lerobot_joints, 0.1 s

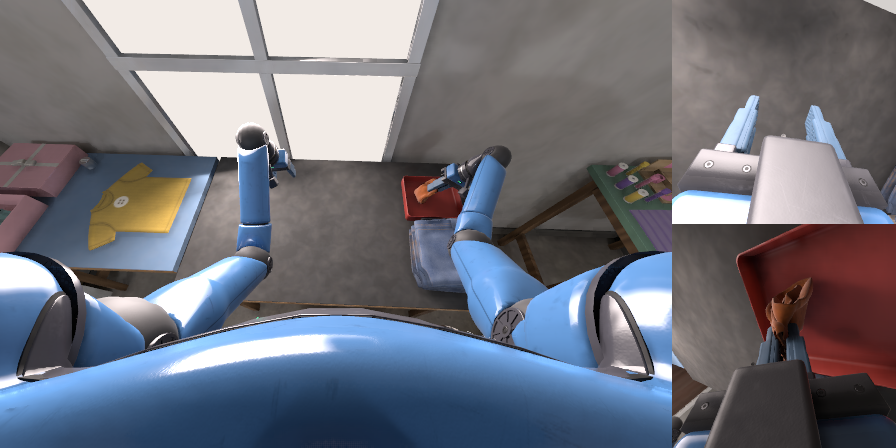R joints 28 36 63 31 -103 -14, 614 -370 93, 16 48 -86, -9 -86 -50, 12. L joints -1 26 99 7 -107 5, 620 183 173, 31 -13 -94, 0 -99 13, 58. Torso joints 636. Base. Head 0 62. Camera 95 0 783, 47 0 -88, 0 -100 0
{"right_j1.pos": 27.6, "right_j2.pos": 36.3, "right_j3.pos": 63.2, "right_j4.pos": 30.7, "right_j5.pos": -103.0, "right_j6.pos": -13.8, "right_grip.pos": 12, "left_j1.pos": -0.6, "left_j2.pos": 25.8, "left_j3.pos": 99.5, "left_j4.pos": 7.3, "left_j5.pos": -107.2, "left_j6.pos": 5.2, "left_grip.pos": 62, "t1.pos": 636.4, "forward.pos": 0.0, "left.pos": 0.0, "turn_left.pos": 0.0, "pan.pos": -0.1, "tilt.pos": 62.0}

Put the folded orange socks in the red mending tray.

{"right_j1.pos": 27.8, "right_j2.pos": 36.4, "right_j3.pos": 60.4, "right_j4.pos": 30.4, "right_j5.pos": -100.8, "right_j6.pos": -15.2, "right_grip.pos": 9, "left_j1.pos": -0.6, "left_j2.pos": 25.8, "left_j3.pos": 99.5, "left_j4.pos": 7.3, "left_j5.pos": -107.2, "left_j6.pos": 5.2, "left_grip.pos": 62, "t1.pos": 636.4, "forward.pos": 0.0, "left.pos": -0.1, "turn_left.pos": 0.0, "pan.pos": -0.1, "tilt.pos": 62.0}
